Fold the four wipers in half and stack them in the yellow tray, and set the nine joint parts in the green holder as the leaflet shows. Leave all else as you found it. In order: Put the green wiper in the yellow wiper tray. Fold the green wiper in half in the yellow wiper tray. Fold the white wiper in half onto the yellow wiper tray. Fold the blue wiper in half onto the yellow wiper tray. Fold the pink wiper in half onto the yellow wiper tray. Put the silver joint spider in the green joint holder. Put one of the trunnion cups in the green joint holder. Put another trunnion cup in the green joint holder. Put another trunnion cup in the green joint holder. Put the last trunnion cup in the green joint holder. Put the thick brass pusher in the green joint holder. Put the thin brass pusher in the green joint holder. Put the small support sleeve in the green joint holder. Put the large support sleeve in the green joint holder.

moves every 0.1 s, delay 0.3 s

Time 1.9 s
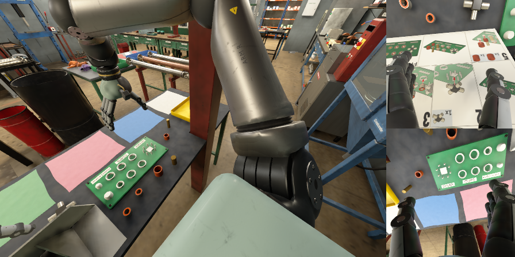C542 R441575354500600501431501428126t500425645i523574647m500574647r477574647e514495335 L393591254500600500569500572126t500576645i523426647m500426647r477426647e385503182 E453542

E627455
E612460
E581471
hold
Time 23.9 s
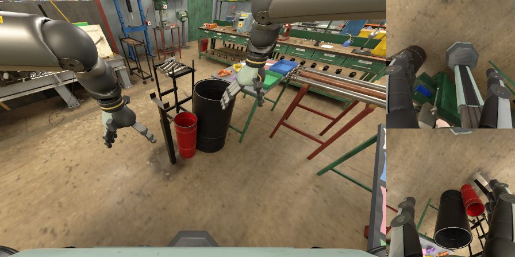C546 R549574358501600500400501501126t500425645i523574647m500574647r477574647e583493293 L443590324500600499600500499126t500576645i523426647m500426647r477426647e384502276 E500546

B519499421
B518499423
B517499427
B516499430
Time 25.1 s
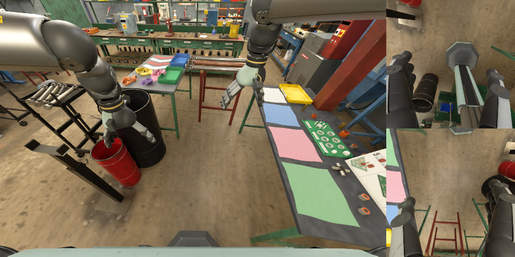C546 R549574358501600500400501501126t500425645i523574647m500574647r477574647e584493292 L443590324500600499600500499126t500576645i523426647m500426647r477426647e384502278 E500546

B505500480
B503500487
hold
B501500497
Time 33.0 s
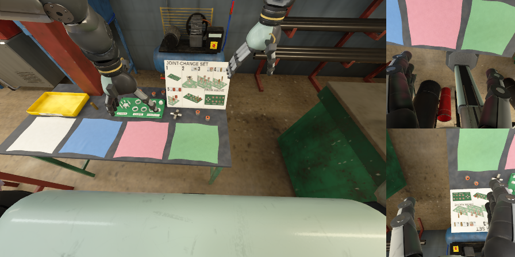C557 R551570360501600500400501502126t500425645i523574647m500574647r477574647e587490293 L445586328500600499600500498126t500576645i523426647m500426647r477426647e387498285 E501557

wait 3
R500503498e498505502 L500503499e501504502
R500509498e498511502 L500509499e501510502
R501515499e498517502 L501515499e501516502
R501521499e498521502 L501520499e501520502
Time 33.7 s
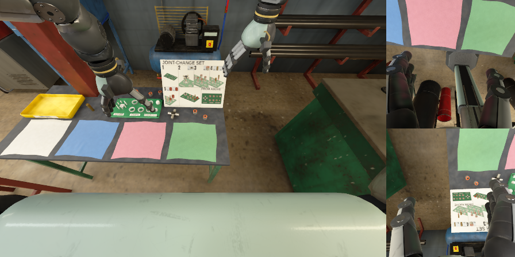C557 R549570361501600500400501501126t500425645i523574647m500574647r477574647e586490295 L443586327500600499600500499126t500576645i523426647m500426647r477426647e386498284 E500557

R501526499e500524503 L500525499e501523503
R501525499e500524503 L500525498e501523503
R500520499e499522502 L501521498e501522502
R500519498e498522502 L501519498e501521502
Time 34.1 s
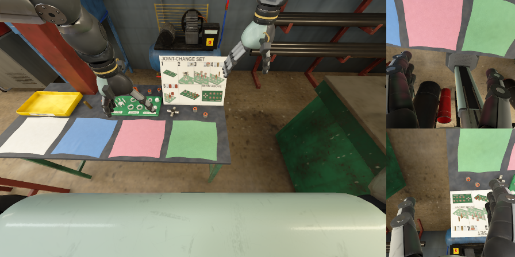C557 R549571361501600500400501501126t500425645i523574647m500574647r477574647e586489295 L443587327500600499600500499126t500576645i523426647m500426647r477426647e386497284 E500557

R500518498e498521502 L500519498e501520502
R500518499e497520502 L500518499e501520501
R501519499e497521501 L500519499e501521502
R501519499e498521501 L500519499e501521501
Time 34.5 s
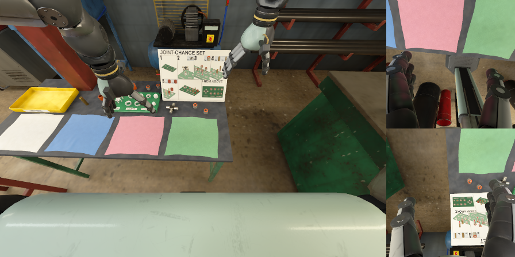C557 R549572361501600500400501501126t500425645i523574647m500574647r477574647e587490295 L443588327500600499600500499126t500576645i523426647m500426647r477426647e386498284 E500557

R500521499e499522502 L501521499e501521502
R500519499e498521502 L501519499e502520502
R501519498e498521502 L500519499e501520501
R501519498e498521501 L500519499e501520501
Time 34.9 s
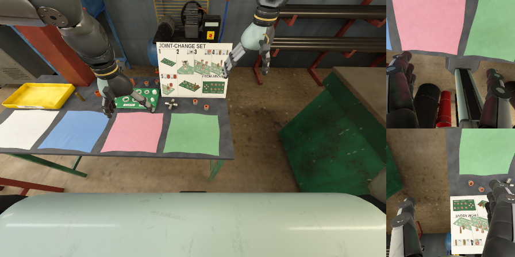C557 R549572361501600500400501501126t500425645i523574647m500574647r477574647e586489295 L443588327500600499600500499126t500576645i523426647m500426647r477426647e385498284 E500557

R500520498e498521502 L500519498e501521501
R500517499e497520501 L501516498e501519501
R500511499e496517500 L501512499e502516499
R501504499 Le502509500
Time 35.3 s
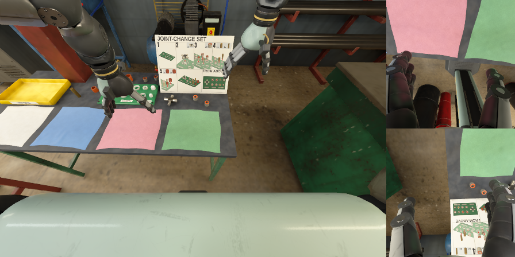C557 R549572361501600500400501501126t500425645i523574647m500574647r477574647e586490295 L443588327500600499600500499126t500576645i523426647m500426647r477426647e386499284 E500557

L500500499
R500500498
hold
hold
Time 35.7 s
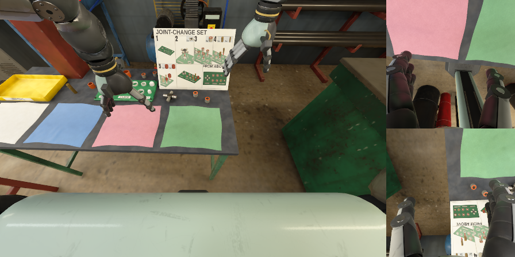C557 R549570361501600500400501501126t500425645i523574647m500574647r477574647e586490295 L443586327500600499600500500126t500576645i523426647m500426647r477426647e386498283 E500557

R499503498500497500500t500501500i500499500m500499500r500499500 L503502500500497500500t500499500i500501500m500501500r500501500
R497506496500493500500t500504500i500496500m500496500r500496500 L506503502500493500500t500495500i500505500m500505500r500505500
R495509494500489500500t500508500i500492500m500492500r500492500 L509505504500489500500t500492500i500508500m500508500r500508500
R493511492500486500500t500510500i500490500m500490500r500490500 L511507505500486500500t500490500i500510500m500510500r500510500
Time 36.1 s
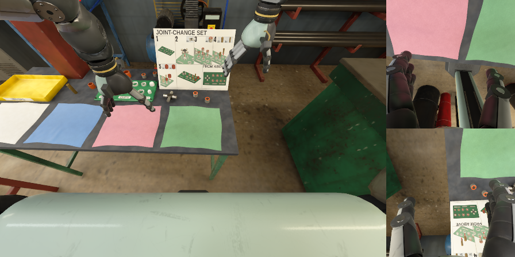C557 R548571361501600500400501499126t500425645i523573647m500573647r477573647e586490295 L444586327500600499600500501126t500576645i523426647m500426647r477426647e386498284 E500557

R492513492500484500500t500510500i500490500m500490500r500490500 L512507506500484500500t500490500i500510500m500510500r500510500
R492513492500484501500t500508499i500490499m500490499r500490499 L512507505501485500500t500491500i500510500m500510500r500510500
R491512492500485501500t500507499i500489499m500489499r500489499 L511507505501485500500t500493500i500511500m500511500r500511500
R492512491501485500500t500506500i500489500m500489500r500489500 L512507505500484500500t500494500i500511500m500511500r500511500
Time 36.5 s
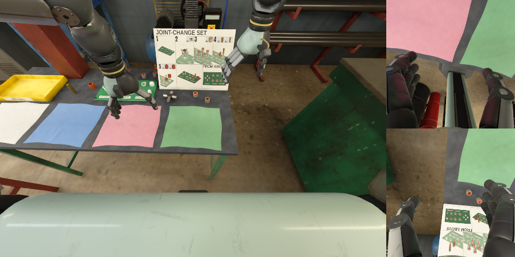C557 R546575359501600500402501482113t500433646i523564647m500564647r477564647e586490295 L447589330500600499598500518113t500567645i523436647m500436647r477436647e388499287 E500557

R492513492501484500500t500507500i500489500m500489500r500489500e497500502 L512507506500484500500t500494500i500511500m500511500r500511500e511501512
R492513492500484500500t500508500i500489500m500489500r500489500 L512508506500485500500t500493500i500511500m500511500r500511500e511502512
R492512492500485500500t500509500i500489500m500489500r500489500 L511507506500485500500t500492499i500511500m500511500r500511500e510503511
R492513492500485500500t500509500i500489500m500489500r500489500e501509507 L511507505501485500500t500491499i500512500m500512500r500512500
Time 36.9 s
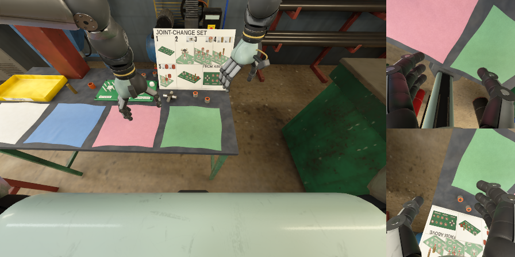C557 R542581355501600501410501457090t500442645i523550647m500550647r477550647e587492296 L453592333500600499590501543090t500558646i523450647m500450647r477450647e394500294 E500557

R492513492500484501500t500509499i500495500m500495500r500494500e503513510 L512507505501484500500t500490500i500510500m500510500r500510500
R492513492500485501500t500510500i500495500m500495500r500495500e501509508 L512507505500484499500t500490500i500505500m500505500r500505500
R492512492500485500500t500510500i500495500m500495500r500496500e498505506 L512507506500485499500t500490500i500504500m500504500r500504500
R492512491500485500500t500510500r500496500 L511507505500485500500t500490500
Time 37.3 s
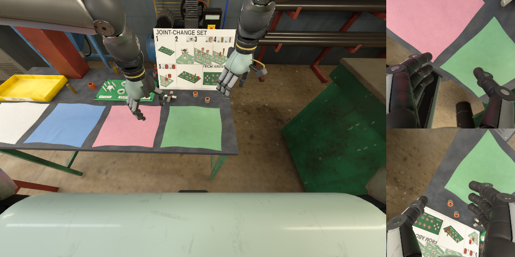C557 R538587352500600500423500436069t500451645i523538647m500538647r477538647e588494298 L458596336500600500577500563068t500549645i523463647m500463647r477463647e398502298 E500557

R491513492500484500500t500502500i500498500m500498500r500498500 L511507505500485500500t500500499i500501500m500501500r500501500
R492513492500485500500t500511498i500493499m500493499r500492499 L511507505500485500500t500493499i500505499m500505499r500505499
R492513492500485500500t500502500i500499500m500499500r500499500 L512507506501485500500t500499500i500501500m500501500r500501500
R492512492500484500500t500502500i500499500m500499500r500499500 L512507506501484500500t500495500
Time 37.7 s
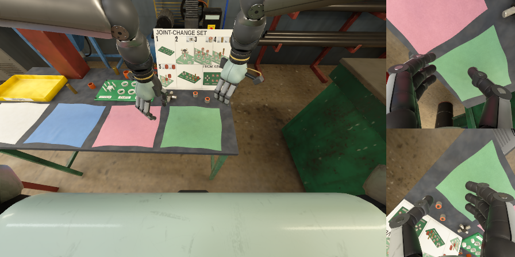C557 R534593349500600500439500420055t500461645i523534647m500534647r477534647e587496300 L463599338500600499561500579056t500539645i523466647m500466647r477466647e402504303 E500557

R492512492500484500500t500501500i500502500m500502500r500503500 L511507505500485500500t500494500i500501500m500501500r500501500
R491513492500484501500t500501500i500502500m500502500r500502500 L511508505500484500500t500497500i500499500m500499500r500499500
R492513492500485501500 L511507506500485500500
R492512492500485500500e492501504 L512507505500485500500
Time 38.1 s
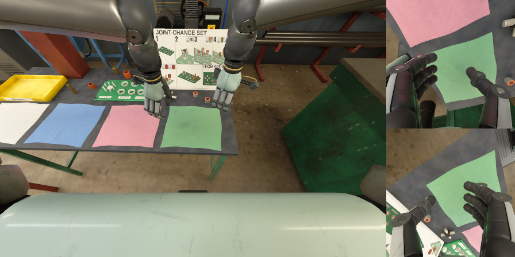C557 R531598346501600500457500410050t500464645i523531646m500531646r477531646e585497302 L467602341500600500543500590051t500537645i523468647m500468647r477468647e406506306 E500557

R493511493500486500500 L511506505501486500500
R493509493500488500500 L509505504501488500500
R495508494500491500500 L507504503500490499500
R496505496501493500500 L505503501500493499500
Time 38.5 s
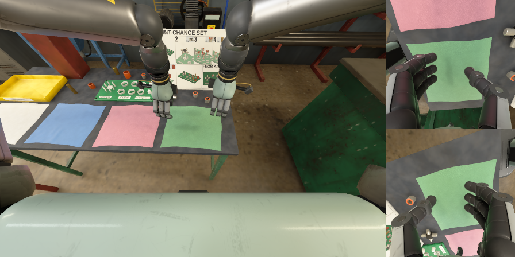C557 R527605343500600500482500402050t500465645i523533646m500533646r477533646e582498304 L473606344500600500519500598049t500534645i523468647m500468647r477468647e412510311 E500557

hold
R499500498 L501499500
hold
hold
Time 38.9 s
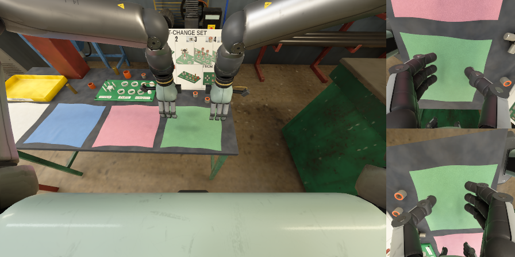C557 R525607342500600500492500400050t500465645i523533646m500533646r477533646e581499305 L475608345500600500508500600049t500534645i523468647m500468647r477468647e413512312 E500557

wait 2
L500499498
hold
R501499498
hold
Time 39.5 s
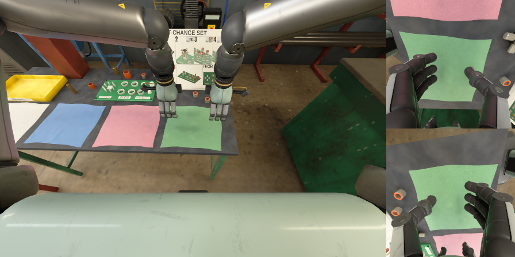C557 R525607342500600500492500400050t500465645i523533646m500533646r477533646e581499305 L475607346500600500508500600049t500534645i523468647m500468647r477468647e413512312 E500557

R500499499
hold
R500502499 L499502498
R500508498 L499508498500499500500
R499515498 L500515497e504506504
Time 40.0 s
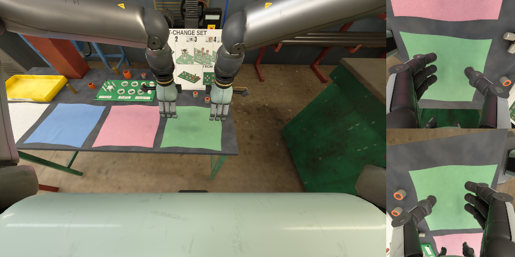C557 R525607342500600500492500400050t500465645i523533646m500533646r477533646e581499305 L475607345500600500508500600049t500534645i523468647m500468647r477468647e413512312 E500557

R499522498e502520513 L500522497
R500526497e504525515 L499526496500500501500
R500528497500499501500e501522513 L499528496
R500526497 L499526496
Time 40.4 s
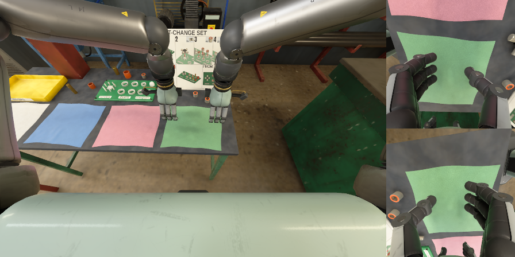C557 R525612341500600500492500400051t500465645i523533646m500533646r477533646e581501306 L475612345500600500507500600049t500534645i523467647m500467647r477468647e414513313 E500557

R499522497500500500500 L499522496
R499518497 L499519496
R500514498 L500515497
R501509499e502511504 L500508499500499500500
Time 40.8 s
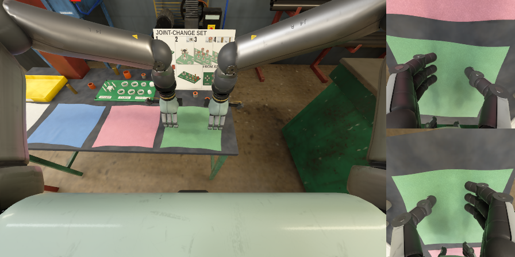C557 R525625340500600500493500400051t500465645i523533646m500533646r477533646e581511312 L474625344499600500507500600049t500534645i523467647m500467647r477467647e415521316 E500557

Re503509503 L500503499
R500500499
hold
hold
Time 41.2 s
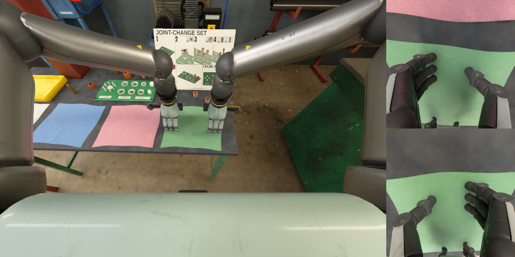C557 R525630340500600500493500400051t500465645i523533646m500533646r477533646e581515314 L474630343499600500506501600049t500534645i523467647m500467647r477467647e415524317 E500557

hold
R500501499 L500500499
R500502499 L500501499
R500503499 L500502499500501500500
R500503499 L501502500
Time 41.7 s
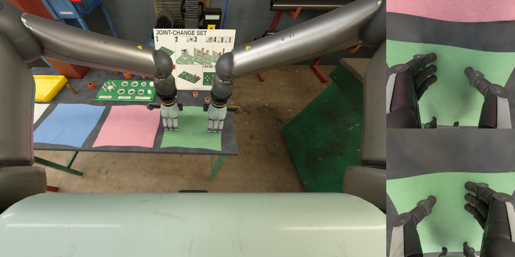C557 R525630340500600500493500400051t500465645i523533646m500533646r477533646e581516314 L474630343499600500506500600049t500534645i523467647m500467647r477467647e415524317 E500557

R501504499499500500500 L500503500
R501504499 L500504499
hold
Lm500499500r500499500
